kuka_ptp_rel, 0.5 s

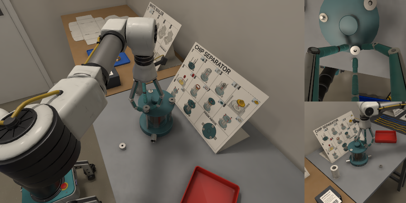R joints 105 44 -97 102 100 -90 164, 595 -205 181, 0 0 -100, -28 -96 0, 37, tips 0 -25 200, 22 12 200, -21 12 200. Torso joints 374. Base. Camera 421 -658 705, 28 64 -72, 91 -41 -1

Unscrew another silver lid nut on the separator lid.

PTP_REL {A1 -0.54, A2 0.14, A3 -0.08, A4 0.18, A5 -0.50, A6 0.36, A7 0.05}
